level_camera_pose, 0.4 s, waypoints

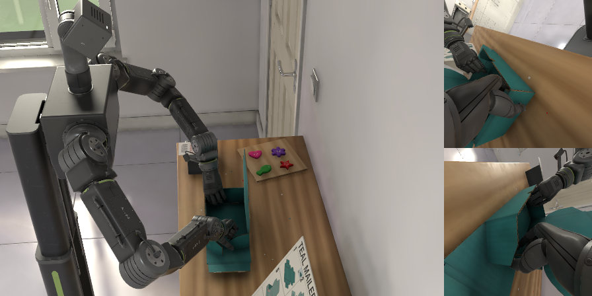R 1 1369 1316, 47 88 -1, 1 0 100, 9, tips 13 24 104, 13 55 105, 5 36 62, -8 34 54, -18 33 48. L -51 1377 1532, 26 95 19, 3 -20 98, 3, tips 13 -36 104, 17 -52 105, 3 -52 104, -11 -49 101, -23 -49 92. Base. Camera 1397, -1 60 80, 100 2 0
R500842579547588499501500600009t500500500i500500500m500500500r500500500l500500500 L487844633526595519503480598003t500500500i500500500m500500500r500500500l500500500 B500500500

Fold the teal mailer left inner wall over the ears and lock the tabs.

R497831582545590502502497600009m500501501r500500501l500500501 L487844633526595519503479598000t505466479i500521491m500505498r501505498l500499500
